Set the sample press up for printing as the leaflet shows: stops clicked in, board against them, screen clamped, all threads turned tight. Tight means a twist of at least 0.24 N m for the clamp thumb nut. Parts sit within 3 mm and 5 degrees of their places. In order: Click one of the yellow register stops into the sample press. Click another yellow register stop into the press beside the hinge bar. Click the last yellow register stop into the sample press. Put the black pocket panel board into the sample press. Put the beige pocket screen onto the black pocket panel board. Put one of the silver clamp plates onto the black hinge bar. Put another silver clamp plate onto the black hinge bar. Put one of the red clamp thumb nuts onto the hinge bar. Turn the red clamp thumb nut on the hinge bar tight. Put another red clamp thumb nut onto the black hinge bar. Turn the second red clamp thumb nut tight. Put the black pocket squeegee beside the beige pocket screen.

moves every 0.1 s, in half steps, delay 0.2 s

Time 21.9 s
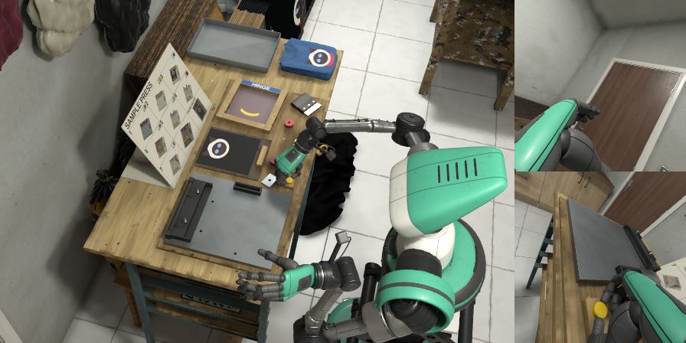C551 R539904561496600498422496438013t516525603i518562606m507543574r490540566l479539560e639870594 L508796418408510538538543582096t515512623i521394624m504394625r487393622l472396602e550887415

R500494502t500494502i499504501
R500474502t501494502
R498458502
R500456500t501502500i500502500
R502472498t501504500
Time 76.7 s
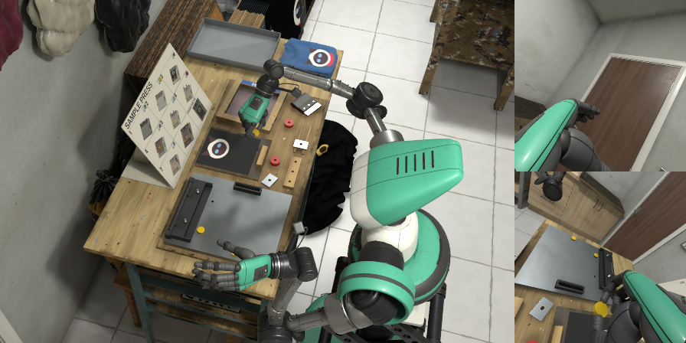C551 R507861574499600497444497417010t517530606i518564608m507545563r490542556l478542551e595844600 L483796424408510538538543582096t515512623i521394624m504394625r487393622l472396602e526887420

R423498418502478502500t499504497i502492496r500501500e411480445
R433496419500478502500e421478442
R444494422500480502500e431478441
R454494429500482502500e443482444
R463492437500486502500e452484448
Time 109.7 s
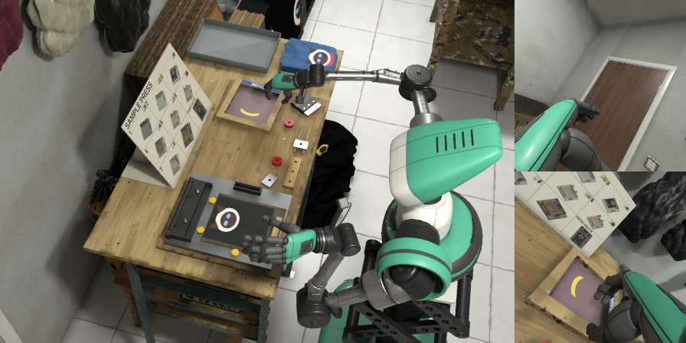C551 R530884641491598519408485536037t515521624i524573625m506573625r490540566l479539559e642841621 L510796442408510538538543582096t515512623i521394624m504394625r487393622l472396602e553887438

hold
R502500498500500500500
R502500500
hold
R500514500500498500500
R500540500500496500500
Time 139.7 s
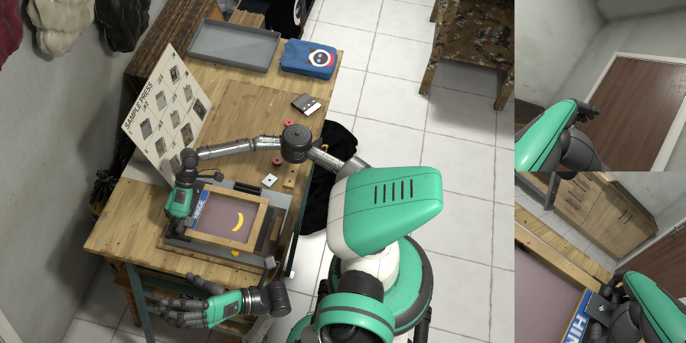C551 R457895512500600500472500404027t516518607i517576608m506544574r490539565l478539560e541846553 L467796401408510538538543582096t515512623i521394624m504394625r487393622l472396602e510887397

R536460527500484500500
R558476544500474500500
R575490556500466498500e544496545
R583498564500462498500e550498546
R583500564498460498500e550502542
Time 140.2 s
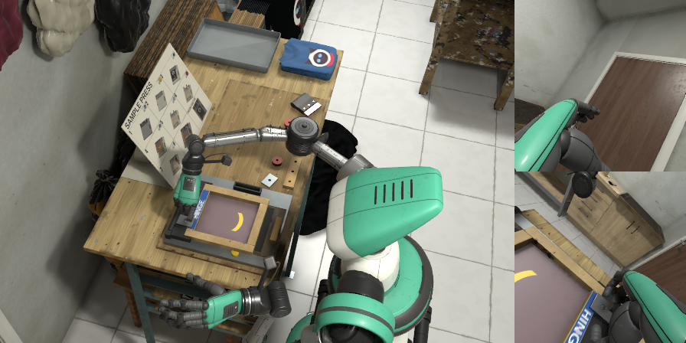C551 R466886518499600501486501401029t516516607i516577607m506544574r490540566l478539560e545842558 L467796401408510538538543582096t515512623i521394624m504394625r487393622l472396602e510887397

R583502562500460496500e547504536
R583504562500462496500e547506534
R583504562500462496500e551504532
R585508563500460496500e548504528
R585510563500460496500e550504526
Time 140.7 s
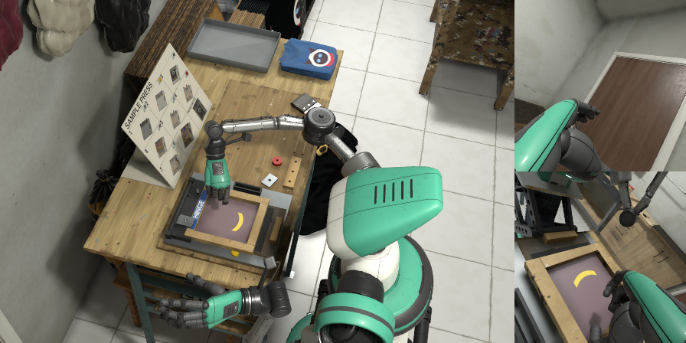C551 R485886533499600501518501402029t516516607i516577607m506544574r490540566l478539560e559843569 L467796401408510538538543582096t515512623i521394624m504394625r487393622l472396602e510887397

R583510564500460498500
R583512564500460498500
R583514562500462496500
R583518562502462496500
R577522558500464498500
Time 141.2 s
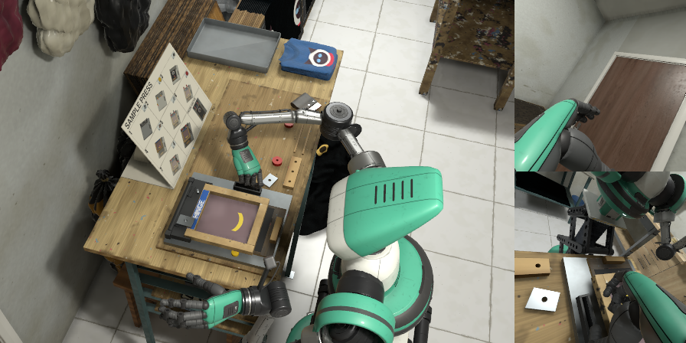C551 R510889551499600500554501416029t516516607i516577607m506544574r490540566l478539560e573844576 L467796401408510538538543582096t515512623i521394624m504394625r487393622l472396602e510887397

R555536540500474498500
R530544520500486498500
R511532507
R502512502
hold
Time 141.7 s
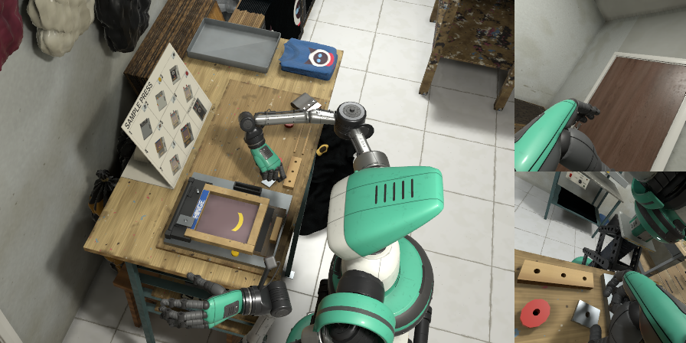C551 R524897562499600500572500430029t516516607i516577607m506544574r490540566l478539560e585846580 L468796402408510538538543582096t515512623i521394624m504394625r487393622l472396602e510887397

hold
R498518502502496498500
R496536502502494498500e488502497
R496536502500496500500
R498526500
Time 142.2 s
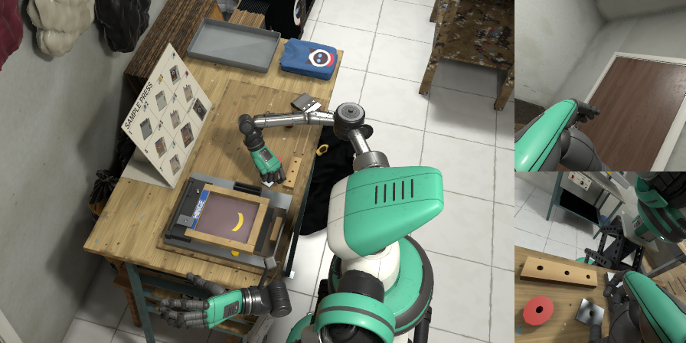C551 R524900562501600500573500432029t516516607i516577607m506544574r490540566l478539560e584847580 L468796401408510538538543582096t515512623i521394624m504394625r487393622l472396602e510887397

R502524500500498500500
R500522500t500502499i500497500
R500514500t501505499i501495500
R500506500
R500506500t500504500i500496501
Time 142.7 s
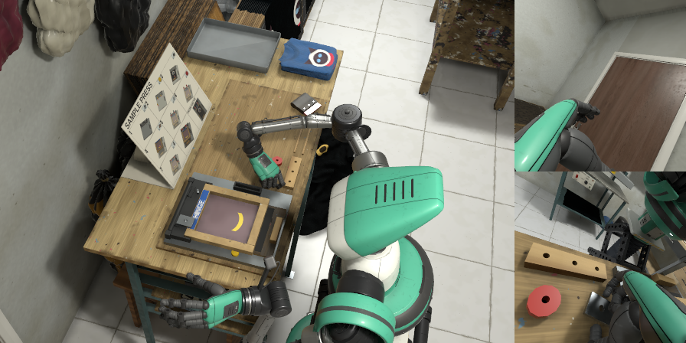C551 R523907562500600500574500433028t516517606i516577607m506544574r490540566l478539560e583848579 L467796401408510538538543582096t515512623i521394624m504394625r487393622l472396602e511887397

Rt500503500i500496501
Rt499499501i500496501
Rt500497500
Ri501496501
Ri501496501
hold
Ri500495501
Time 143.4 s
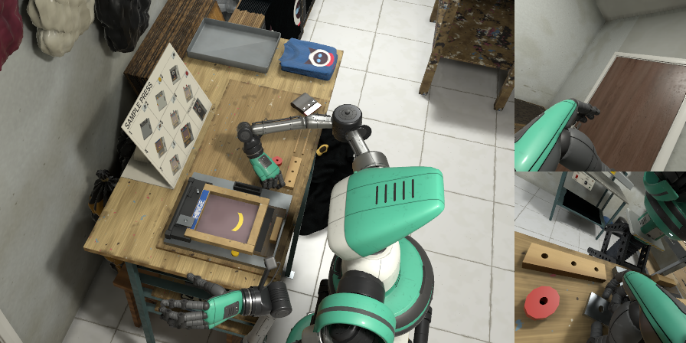C551 R524907562501600500574500433025t516519606i517573607m506544574r490540566l478539560e583849579 L468796401408510538538543582096t515512623i521394624m504394625r487393622l472396602e511887397

hold
R498504504
R496500504i501495501
hold
Rt500501500i500499499
Rt500504500i500497499m500500499r500500499l501500498
Rt500507499i500494498m500500497r500500497l501500497
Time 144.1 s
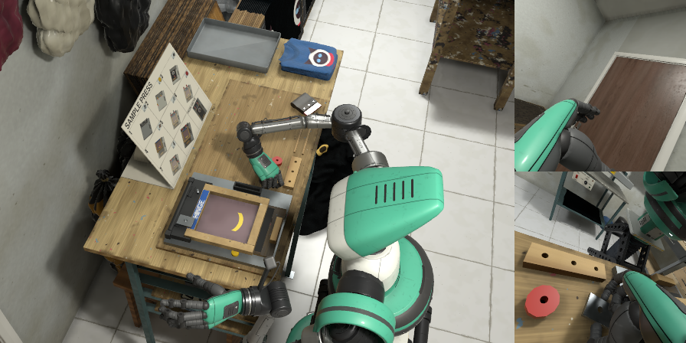C551 R523907562501600500574500433023t516518606i517569608m506544574r490540566l478539560e582848579 L467796401408510538538543582096t515512623i521394624m504394625r487393622l472396602e511887397

Rt500507498i501493497
Rt501507498i502491497m500500497r500500497l501500497
Ri501492498m500500497r500500497
Rt500503499i501494499m500500497l501501498
Rt500505499i501493498m500500497r500500497l500500498
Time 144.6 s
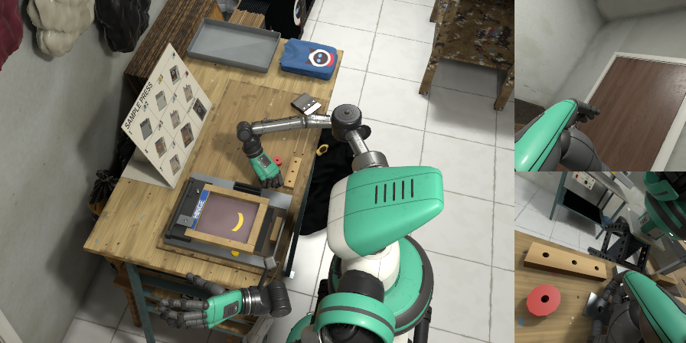C551 R523907562500600500574500433019t517522606i517569607m506544570r490540562l479539556e582848579 L467796401408510538538543582096t515512623i521394624m504394625r487393622l472396602e511887397

R502492500i501492497m500500497l500500498
R502484500t500506498i502491497m500500497r500501497l500500498
R500478500i501492497m500500497l500501498
R500476500t499503498i501494498m500500497
R500468500m500501498r499501499l500501499
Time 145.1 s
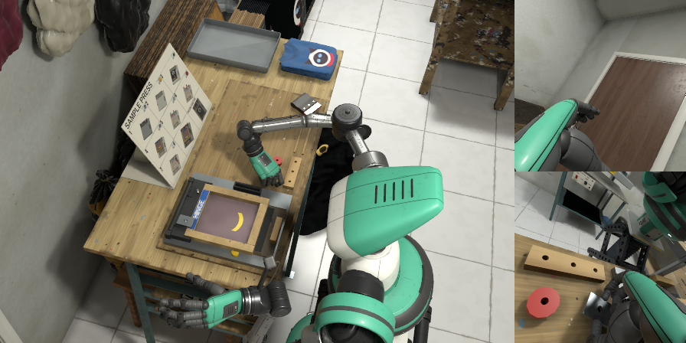C551 R523905562500600500574500433019t517522607i518569608m506544565r490540558l479540553e583848579 L467796402408510538538543582096t515512623i521394624m504394625r487393622l472396602e511887397

R500464498i501493497l500501499
R500476498t499504498i501492497r500501499
Rt499505498i501491496r500501499l500501499
R500498500t500506498i502490496
Rt500507498r500501499
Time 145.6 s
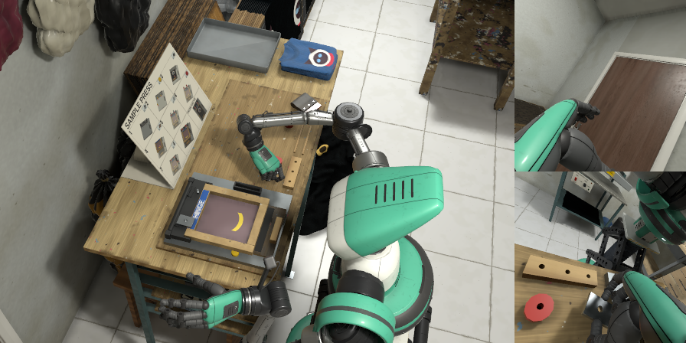C551 R523898562500600500574500433019t517523607i517569608m506545563r490542557l478541551e583847579 L467796401408510538538543582096t515512623i521394624m504394625r487393622l472396602e511887397

R496496498500502500500
R475486490500514500500t500507497
R450474482500526500500
R434468475500532500500e457488487
R428466472500534502500
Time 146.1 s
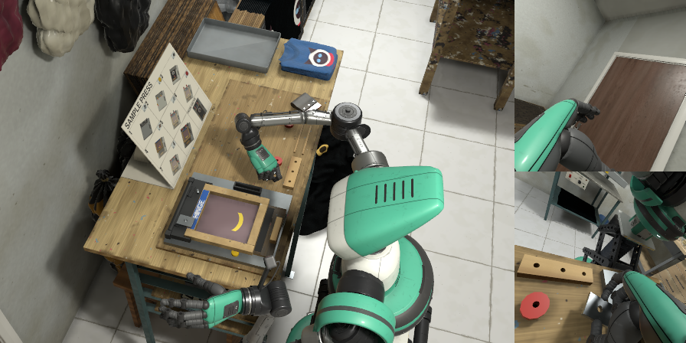C551 R520896561500600500570500428019t517523607i518569608m506545563r490543556l478542551e582847579 L468796402408510538538543582096t515512623i521394624m504394625r487393622l472396602e511887397

R428464472500536502500
R428464472500538502500
R428466472502538502500
R428470472502536502500
R426470474500536502500e458484475
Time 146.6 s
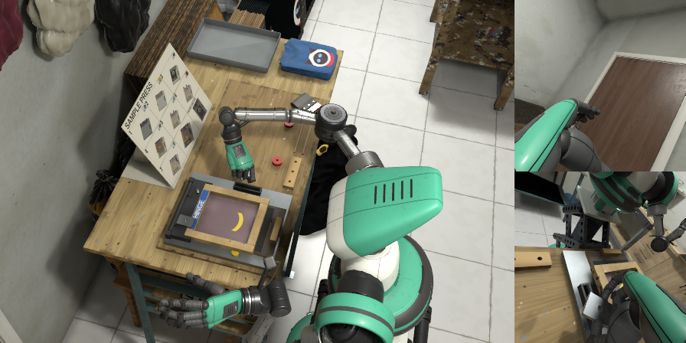C551 R500888554501600500543500410019t517523607i518569608m506545563r490543556l478542551e569844575 L467796402408510538538543582096t515512623i521394624m504394625r487393622l472396602e510887397

R426472474500538502500
R426474472500538502500
R428476472500536502500
R428476472502536504500
R426476474502538504500
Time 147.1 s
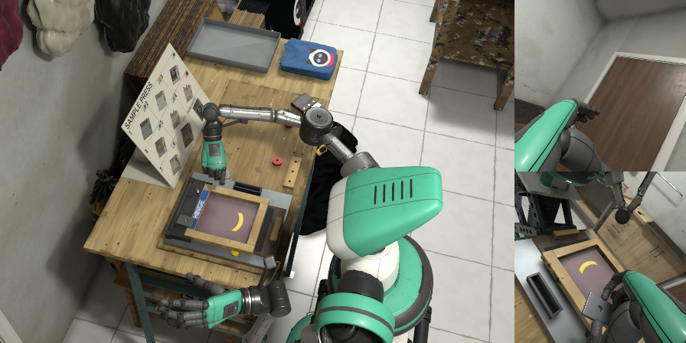C551 R481880546501600500510500401019t517523607i518569608m506545563r490543556l478542551e556841567 L467796402408510538538543582096t515512623i521394624m504394625r487393622l472396602e510887397

R426480474500538502500
R430488474500536502500
R450512482502524502500e478496474
R475532490502512502500
R492528499500506502500
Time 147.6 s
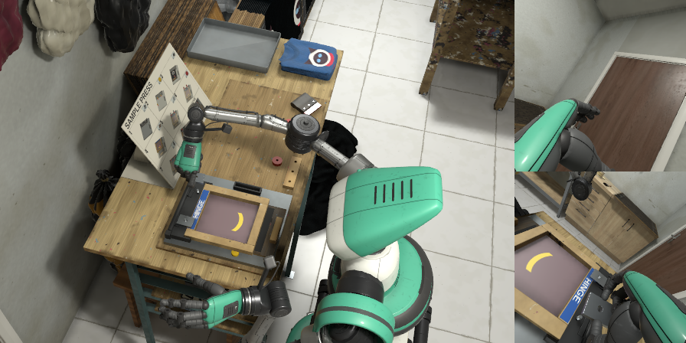C551 R462876539501600500478500402019t517523607i518569608m506545563r490543556l478542551e545839557 L467796401408510538538543582096t515512623i521394624m504394625r487393622l472396602e510887397

R498510502500502502500
R500498502
hold
R502502500
R512520505500506500500
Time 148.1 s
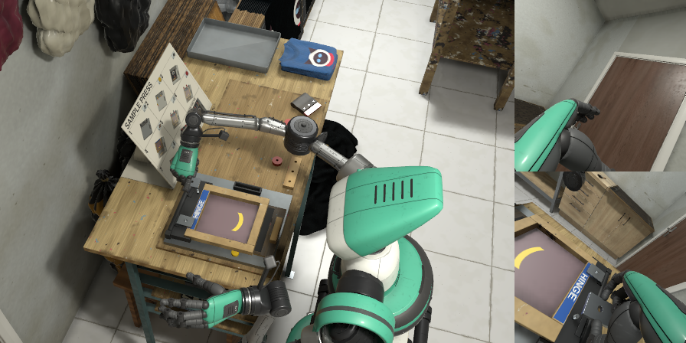C551 R460881539500600500474500403019t517523607i518569608m506545563r490543556l478542551e544840556 L467796402408510538538543582096t515512623i521394624m504394625r487393622l472396602e510887397

R521536508500512500500
R523538510498512500500
R517528507498508500500
R508520503
R502512500
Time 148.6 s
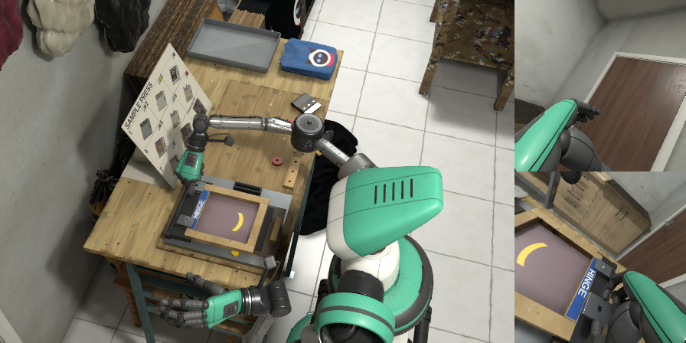C551 R464888540500600500468500405019t517523607i518569608m506545563r490543556l478542551e549843562 L467796402408510538538543582096t515512623i521394624m504394625r487393622l472396602e510887397

R500508500
R500508500
R502512500
R502512500
R500508500
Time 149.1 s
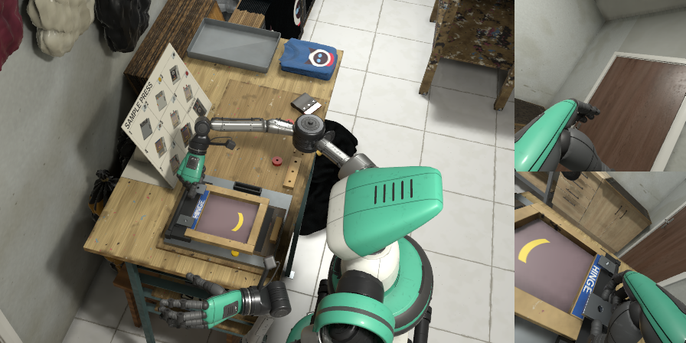C551 R464891540501600500467500406019t517523607i518569608m506545563r490543556l478542551e551845563 L467796401408510538538543582096t515512623i521394624m504394625r487393622l472396602e510887397

hold
hold
hold
R502502500
R502506500
R502510500
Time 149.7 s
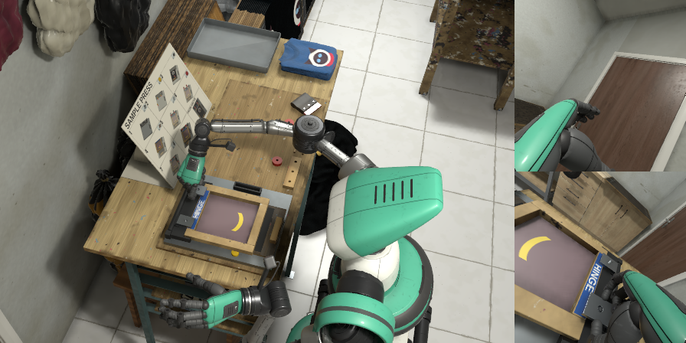C551 R464893540501600500467500406019t517523607i518569608m506545563r490543556l478542551e551846563 L467796401408510538538543582096t515512623i521394624m504394625r487393622l472396602e510887397

R500510500t500505499i501492497
R502506500t500502499i500497499
R502502500t500499500i500501500
Rt500498500
Rt500497500i500502500
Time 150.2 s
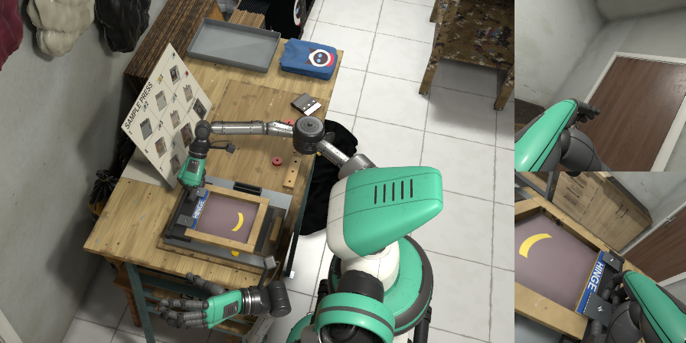C551 R464895541501600500467500406019t517523607i517569608m506545563r490543556l478542551e551847563 L467796401408510538538543582096t515512623i521394624m504394625r487393622l472396602e510887397

Rt500497500i500502500
Rt499496500i499506500m500500502r500499502l500499501
R500500500t499498499i499504499m500499506r500497503
Rm500500506r500498506l501498505
Rm500500506r500499504l501499503
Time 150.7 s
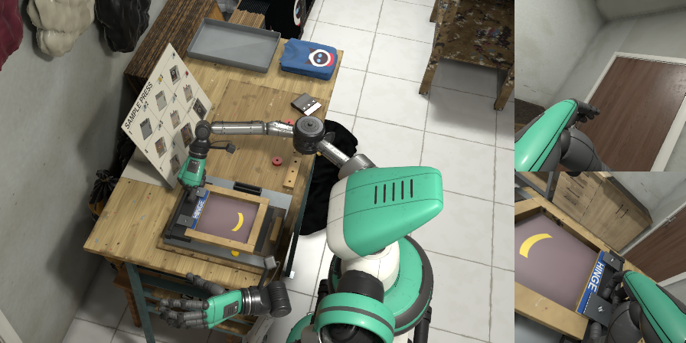C551 R464895540501600500467500406027t516518607i517575608m506545564r490542557l478541551e551847563 L467796401408510538538543582096t515512623i521394624m504394625r487393622l472396602e510887397

Rm500500505r500500503l501499506
Rm500499504r500500502
Rm500499503r500500502l500499504
Rr500500502l500500502
R500496500m500500501r500500502l500500501
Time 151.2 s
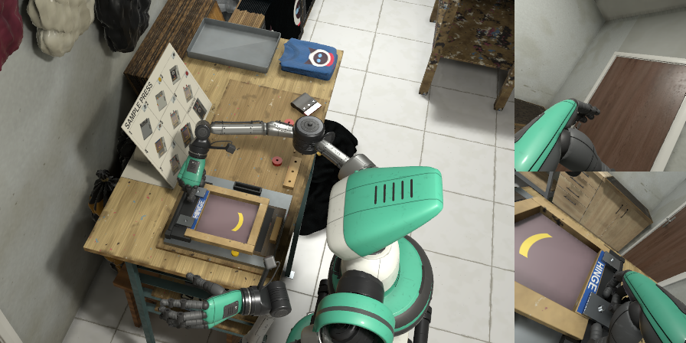C551 R464895540501600500467500406027t516518606i516576607m506544573r490540563l479539558e551847563 L467796401408510538538543582096t515512623i521394624m504394625r487393622l472396602e510887397

R500482500r500500502e500484500
R500464500
R500452500
R502450500
R500452500
R500460500
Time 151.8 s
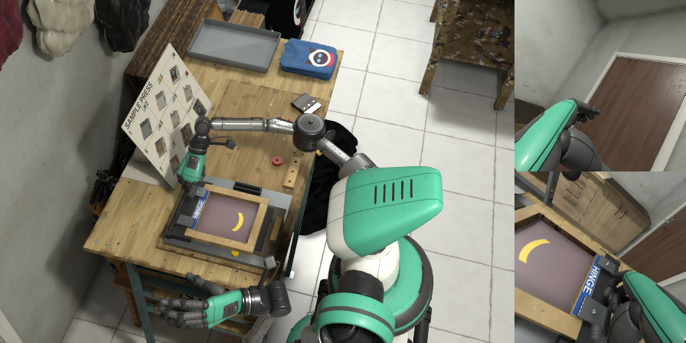C551 R464889540500600500467500406027t516518606i516576607m506543574r490540565l479539559e551843563 L467796401408510538538543582096t515512623i521394624m504394625r487393622l472396602e510887397

R500474498
hold
hold
hold
hold
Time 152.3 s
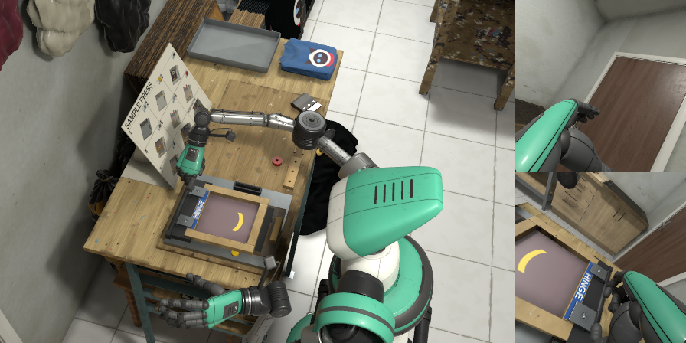C551 R464881540501600500467500406027t516518606i516576607m506543574r490540565l479539559e550840563 L467796401408510538538543582096t515512623i521394624m504394625r487393622l472396602e510887397

hold
Rt501499504i500503506m500500504
Rt503492513i501513515m499504522
Rt500482517i503523516m499527543
Rt499474512i505523509m500552544
Rt500479504i506515502m501555526
Rt499490500i505506500m501533507
Rt498496499m501516500
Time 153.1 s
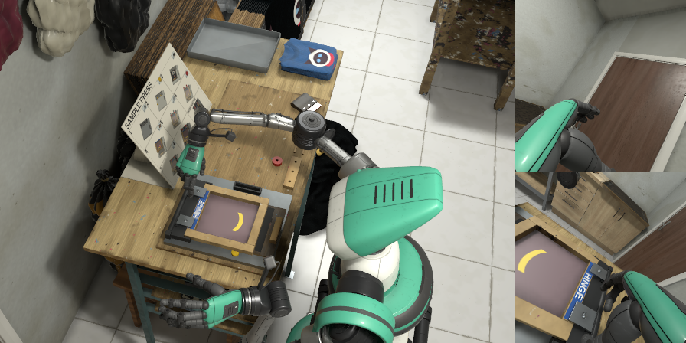C551 R464881540501600500467500406069t517500624i519600625m505568618r490540565l479539559e550840563 L467796401408510538538543582096t515512623i521394624m504394625r487393622l472396602e510887397

hold
R502496500500502500500
R504476504500506500500
R509456507500512500500t500503501i500498501m500498500
R519460511500524500500t500508501i500492500m500492499
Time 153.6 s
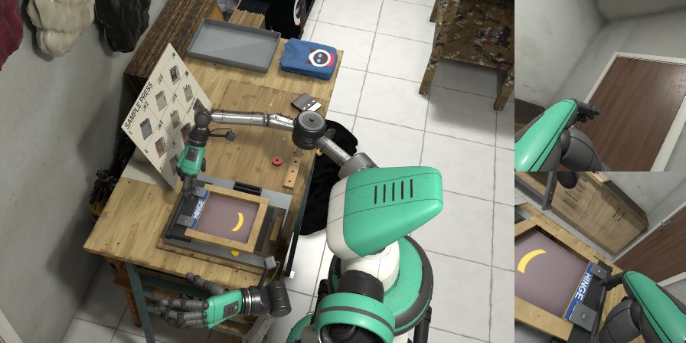C551 R464881540501600500467500406096t515488623i524604625m506605626r490540565l479539559e551840563 L467796401408510538538543582096t515512623i521394624m504394625r487393622l472396602e510887397

R527480516500534500500t500511501i500489500m500489499e553486538
R530492520500536502500t500512501i500490500m500488500
R530498520500538502500t500511500i500490500m500487501
R530502520500538500500t500511500i500488500m500488500
R528500518498538500500t500510500i500490500m500488500
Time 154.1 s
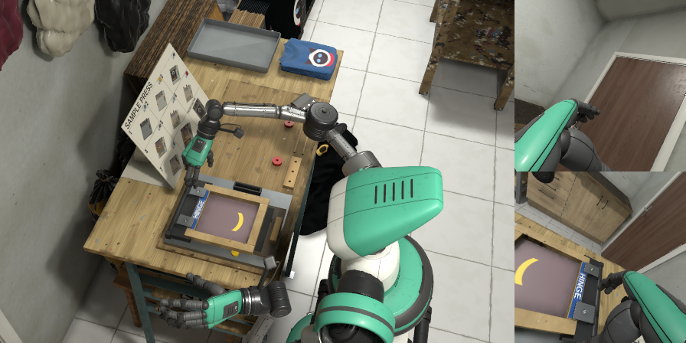C551 R469874544500600500446500416079t515499625i524592625m506595625r490540565l479539559e561837570 L467796401408510538538543582096t515512623i521394624m504394625r487393622l472396602e510887397

R528500518498538500500t500510500i500496500m500495500
R530500518500538500500t500503500i500496500m500495500
R530500520500536502500t500502500m500497500
R528502518500536502500t500499500i500499500m500499500
R528502518500538500500t500505499i500498499m500498499
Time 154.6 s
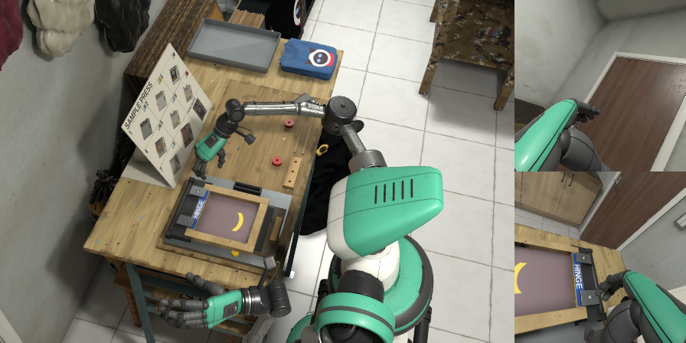C551 R477874549501600500420500440051t515514625i524580626m506580625r490540565l479539559e576837577 L467796401408510538538543582096t515512623i521394624m504394625r487393622l472396602e510887397

R528500518500538500500t500501500i500499500m500499500
R530500520500538500500t500503500i500498500m500498500
R530502520500538500500t499500500i500500501m500500501
R530502518500538500500t500501500
R528502518500538500500i500501500m500501500
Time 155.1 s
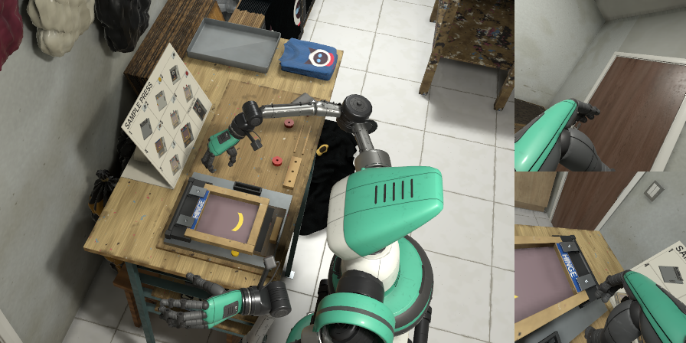C551 R483875553500600500405500468046t515516624i524577625m506577625r490540565l479539559e588838580 L467796401408510538538543582096t515512623i521394624m504394625r487393622l472396602e510887397

R528502518500538500500
R528502518500538500500
R528502518500536500500
R530502518500536500500
R530504518500538500500
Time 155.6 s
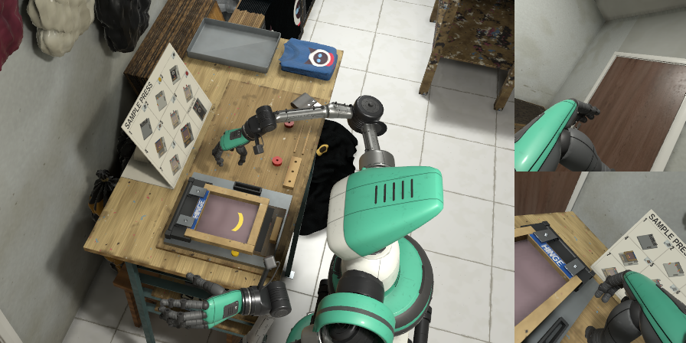C551 R492875559499600500400500507046t515517624i524578626m506578625r490540565l479539559e597840581 L467796401408510538538543582096t515512623i521394624m504394625r487393622l472396602e510887397

R528504518500538498500
R528504518500538498500
R528504518500538500500
R528504518500538500500
R530504518500538500500
